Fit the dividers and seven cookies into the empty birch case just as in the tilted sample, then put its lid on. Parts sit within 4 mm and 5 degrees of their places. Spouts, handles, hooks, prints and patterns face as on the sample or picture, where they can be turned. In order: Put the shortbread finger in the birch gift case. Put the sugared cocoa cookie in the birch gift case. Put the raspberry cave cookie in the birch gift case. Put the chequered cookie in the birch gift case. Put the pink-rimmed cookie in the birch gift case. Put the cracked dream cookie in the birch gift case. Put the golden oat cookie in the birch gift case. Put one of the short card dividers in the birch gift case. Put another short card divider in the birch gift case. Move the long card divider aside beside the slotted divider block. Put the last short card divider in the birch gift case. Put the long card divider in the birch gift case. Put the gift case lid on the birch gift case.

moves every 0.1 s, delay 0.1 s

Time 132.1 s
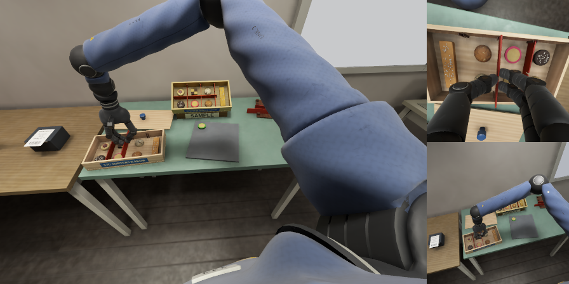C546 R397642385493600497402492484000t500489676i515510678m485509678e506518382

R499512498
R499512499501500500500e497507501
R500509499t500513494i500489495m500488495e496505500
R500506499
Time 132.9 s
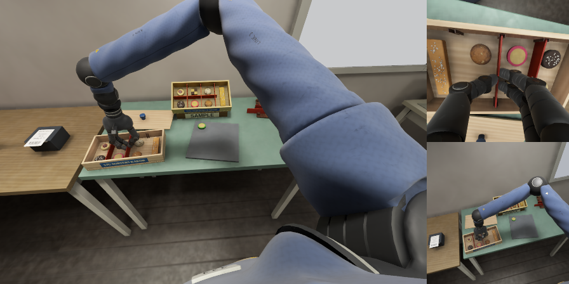C546 R397649384492600500402492484000t500488677i515511678m485510679e505521382

Rt500507497i500494497m500494497
Rt500501500i500499500m500499500
Rt500498500i500501500m500501500
R499499499t500497500i500503500m500503500
Rt500496500i500504500m500504500
hold
Rt500497500i500502500m500504500
Ri500501500
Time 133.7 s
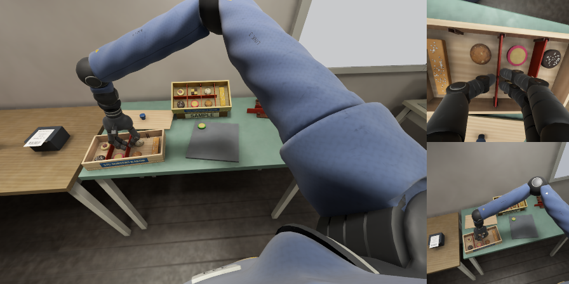C546 R397649384492600500402492484008t500484677i515515678m485514679e505521382

hold
hold
R500493499
R500484499
R504473500
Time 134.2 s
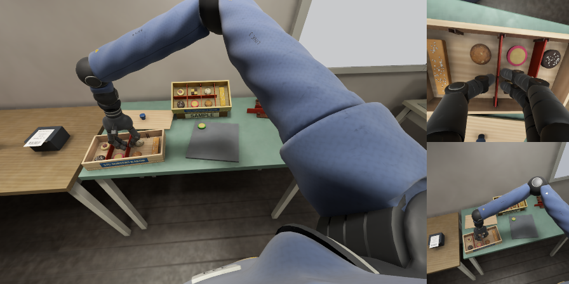C546 R397648384492600500402492484010t500483677i515515678m485516678e506520382

R512465502e515480499
R526469506500498500500e526480502
R541483511500495500500m500499500e537486506
R551496514499492500500e545494509
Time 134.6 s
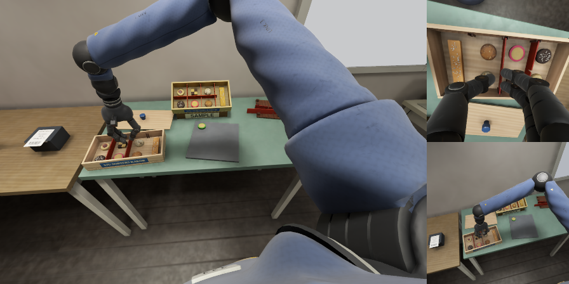C546 R405636387492600500402492482010t500483677i515515678m485516679e517512383

R554499515499489499500e548497509
R554499514500488499500e546495506
R553500513500488499500e546495504
R553499513500488499500e546496503
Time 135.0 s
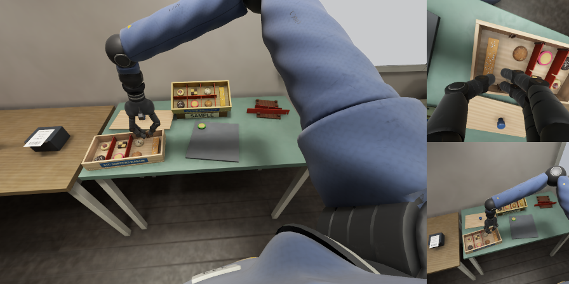C546 R428636392492600499406492467009t500483677i515515678m485515678e538509385

R554499514499488499500e546497501
R554499515500487499500e546496499
R553499515500487499500e545497498
R553499514500488499500e544499497
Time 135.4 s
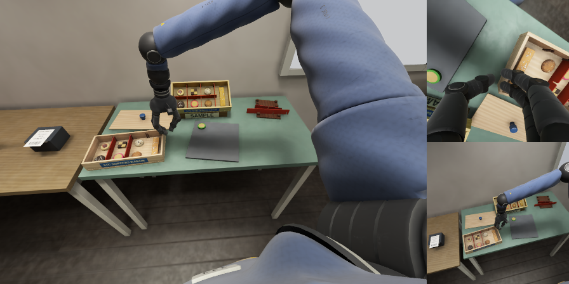C546 R450636399492600497414492450009t500483677i515515678m485515678e558506384

R553499514500488499500e548508498
R554499514500488499500e550515498
R554499514500488499500e548513496
R554500514500488499500e547514494
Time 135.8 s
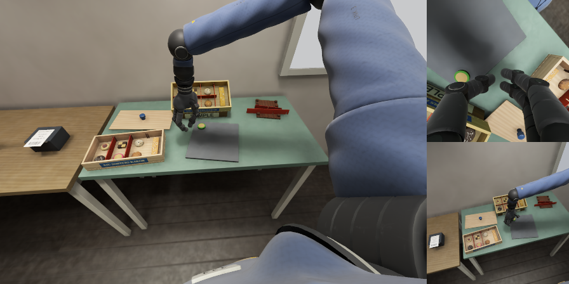C546 R473637405493600496424492436009t500483677i515515678m485515678e579510382

R553499514500487499500e547516493
R553499514500487499500
R553499514500488499500
R552499514500488499500
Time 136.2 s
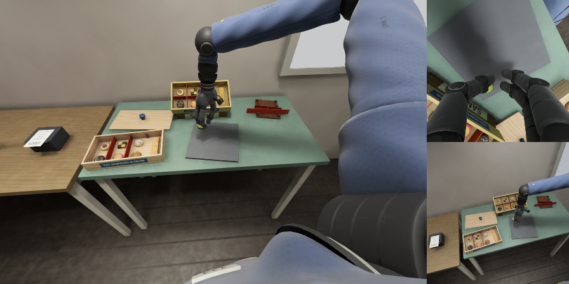C546 R495637412494600495437492423009t500483677i515515678m485515678e598515378

R553499516500488499500e533503487
R553499519500488499500e529501487
R551498522500488499500e525502488
R549498525500487499500e521504490
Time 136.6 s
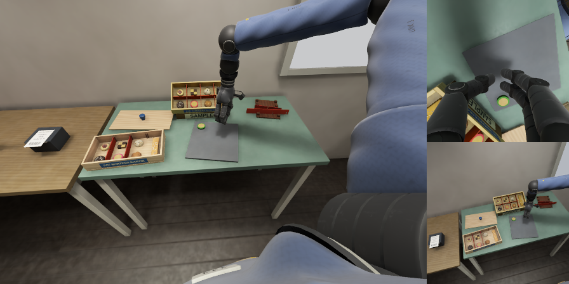C546 R518637419495600494451492413009t500483677i515515678m485515678e612515372

R547499528500487499500e517503492
R545499531501488499500e510502495
R541498535501488499500e504501498
R539498538501488499500e501508502
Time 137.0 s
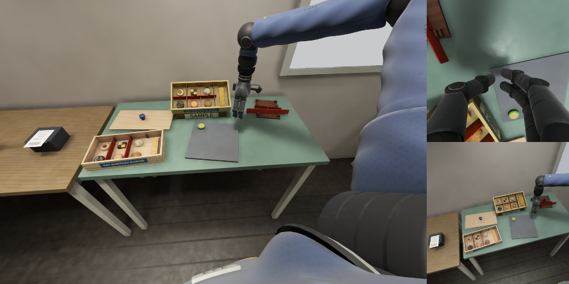C546 R538637432497600493468492406009t500483677i515515678m485515678e617516368

R538499540501488499500e499513505
R537501539501488499500e495512507
R534502538501488499500
R528502531501490499500
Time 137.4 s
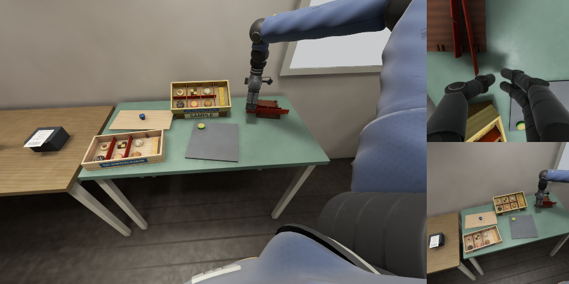C546 R554638448498600492485492401009t500483677i515515678m485515678e616519370

R520502522501493499500
R510501512501496499500
R503500504
hold
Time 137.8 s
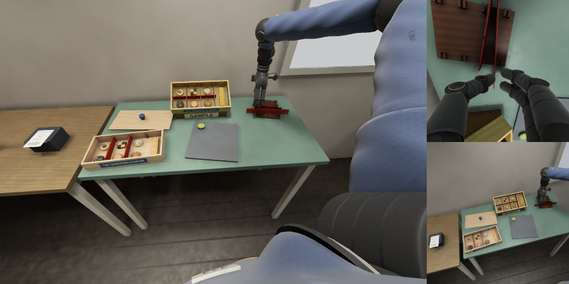C546 R561639457499600492494492400009t500483677i515515678m485515678e614520372

hold
hold
hold
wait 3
R499506499
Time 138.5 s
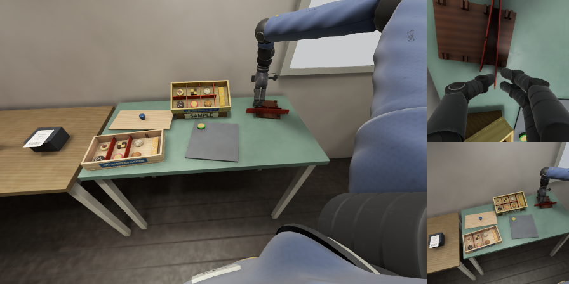C546 R561640457500600493494493400009t500483677i515515678m485515678e614520372

R499514499500501500500
R499518499
R499516500e501521505
R499513499
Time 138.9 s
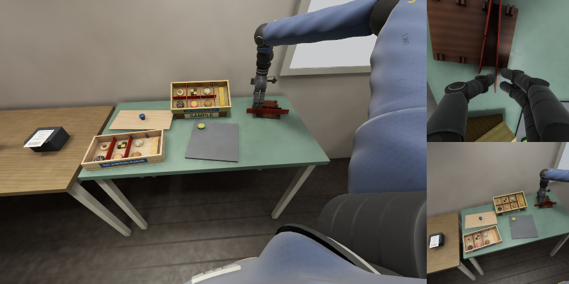C546 R561646457500600493493493401009t500483677i515515678m485515678e614525373

R500510498
R499504498
hold
hold
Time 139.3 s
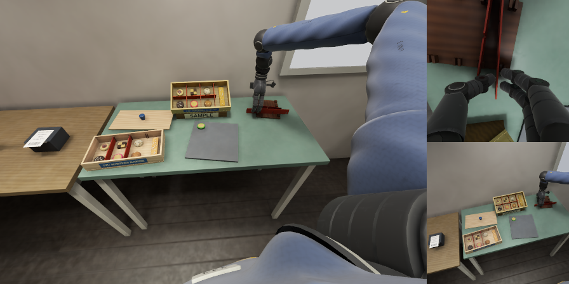C546 R561650457499600493493493400009t500483677i515515678m485515678e614527374

hold
Rt500505500i500495500m500494500
hold
Rt500505500i500495500m500494500
Rt500505500i500495500m500495499
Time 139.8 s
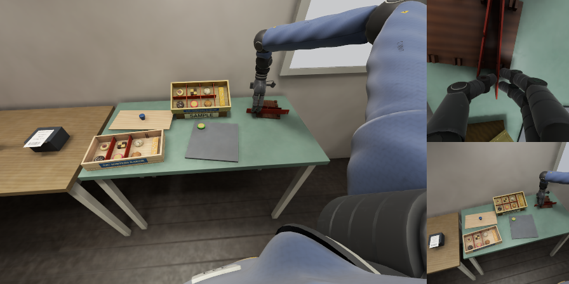C546 R561650457499600493493493400001t500487677i515511678m485511679e614527374

Rt500503498i500498499m500497498
Rt500508496i500494497m500493497
Rt500513493i500490495m500489495
Rt500514493m500489495
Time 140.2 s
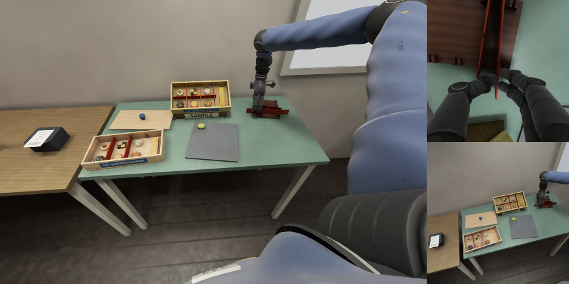C546 R561650457499600493493493400000t500488676i515510678m485509678e614527374

Ri500490496
R499494499
R499487499t500513494
R499481493
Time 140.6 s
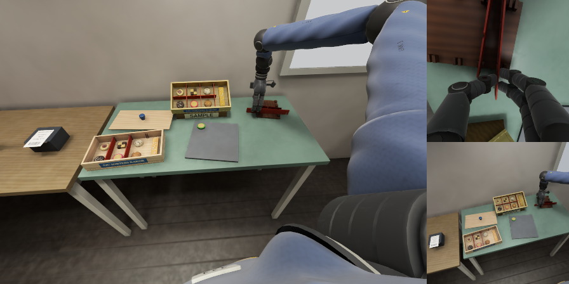C546 R561648457499600493493493400000t500489676i515510678m485509678e614527373

R498478483
R496482471
R495492461
R495506461
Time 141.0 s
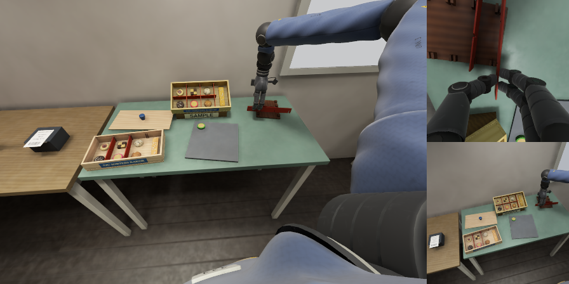C546 R560642447500600494493494400000t500489676i515509678m485509678e623525368

R496519471e512510495
R497524483e504510500
R498520492e499509503
R499512497
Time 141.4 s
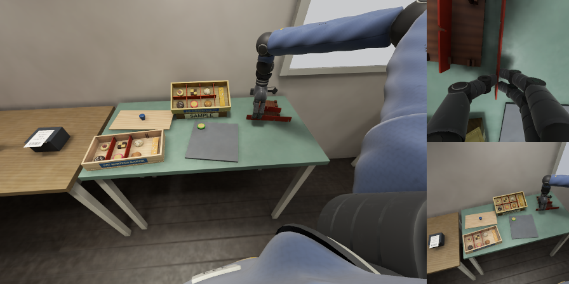C546 R558651439500600493493493400000t500489676i515509678m485509678e626528367

hold
R500499499
hold
hold
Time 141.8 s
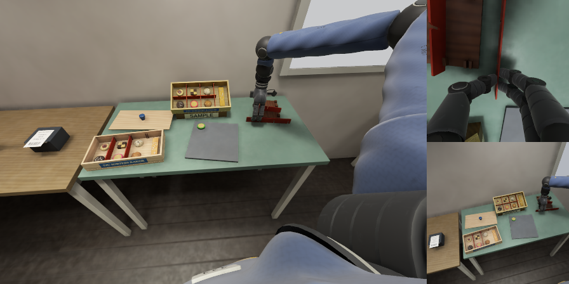C546 R559652439500600493493493400000t500489676i515509678m485509678e626529367

R499499499
R499501499498500500500
R500498499500500500500
hold
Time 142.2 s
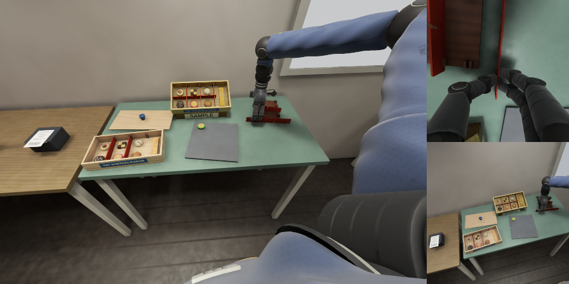C546 R559652439500600492493492401000t500489676i515509678m485509678e625529368

hold
R499498498
hold
hold
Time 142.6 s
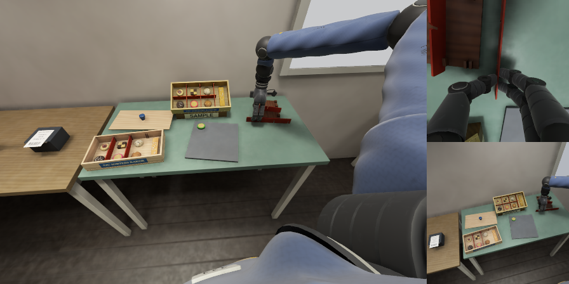C546 R559652439500600493493493401000t500489676i515509678m485509678e626529367

Rt500511496i500492497m500492497
Rt500504499i500497499m500497499
Rt500499500i500501500m500501500
Rt500498500i500502500m500502500
Rt500497500i500503500m500503500
Rt500496500i500504500m500504500
hold
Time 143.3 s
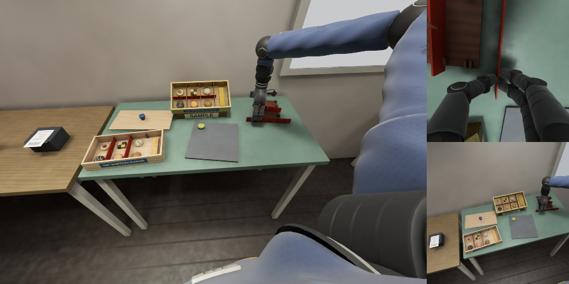C546 R559652439499600493493493401003t500486676i515512678m485511678e626529367

Ri500503500m500504500
Ri500502500
Rt500499500
Ri500501500
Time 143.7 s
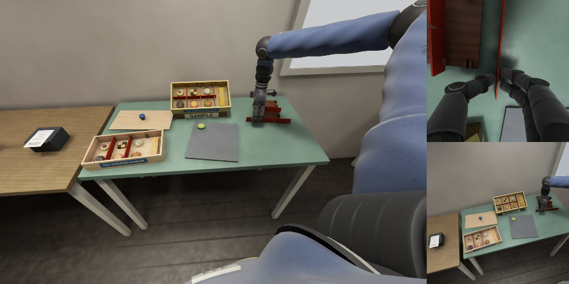C546 R559652439499600493493493401010t500483676i515515678m485515678e626529367

Rt500499500m500501500
hold
hold
R499493499
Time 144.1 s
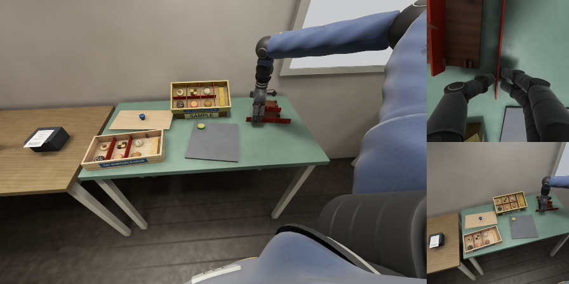C546 R559652439499600493493493401012t500482676i515516678m485516678e626529367

R499486499
R499476499
R500471499501501500500
R503471501501506500500
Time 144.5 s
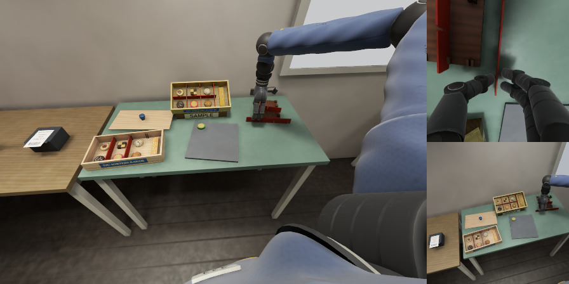C546 R558646439499600493493493400012t500482676i515516678m485517678e627526365

R507476504501512500500
R513485509501516500500e502498498
R517494513501517499500
R519497515501517499500
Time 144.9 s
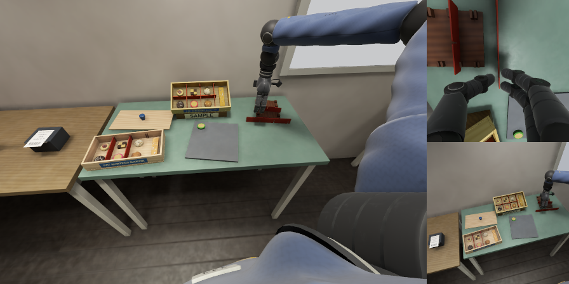C546 R563638442498600495476494403012t500482676i515516678m485517678e629525364

R519499515501517499500
R519499515502517499500
R519499515502517499500
R519499514502516499500
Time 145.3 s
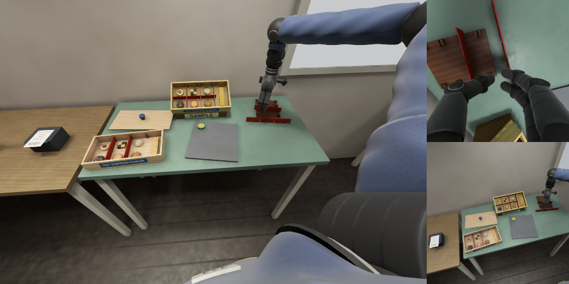C546 R571638449498600497452496412012t500482676i515516678m485517678e631527363

R519499514501517499500
R519499514501517499500
R519499515502517499500e497503503
R519500515502517499500e497503503
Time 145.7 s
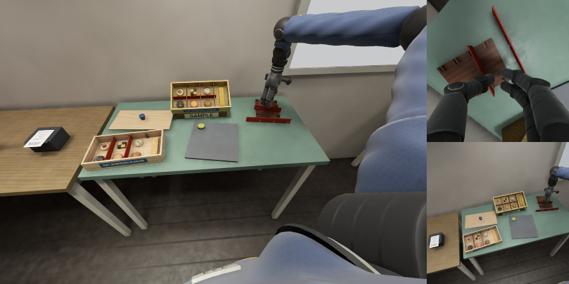C546 R579638456498600498432497426012t500482676i515516678m485517678e631529363

R519501514502517499500e495504505
R517502513501515498500
R514502511501513498500
R507500506501508499500
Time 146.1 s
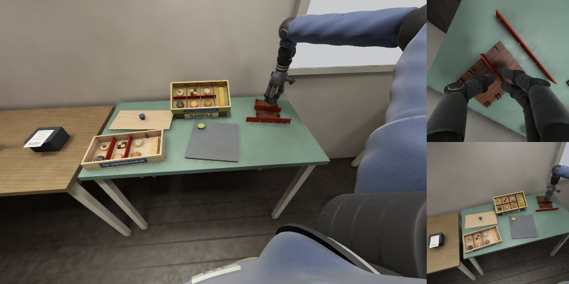C546 R587640462500600499417499444012t500482676i515516678m485517678e629530365

hold
R500497498
hold
hold
